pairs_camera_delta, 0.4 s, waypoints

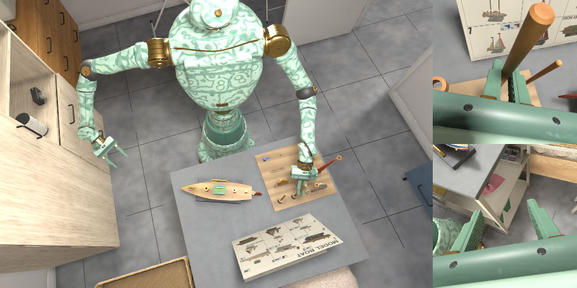R -482 84 1322, 64 69 34, -65 72 -24, 62. L 392 222 1226, -4 95 30, -99 -8 11, 11. Base. Camera 1414, -7 -37 -93

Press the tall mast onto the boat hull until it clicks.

R: position x=+0 y=+0 z=+0 rotation rx=+0.0 ry=-0.1 rz=+0.1 | L: position x=-14 y=-18 z=-46 grip=-11 | base forward=+0 left=+0 turn_left=-0.1
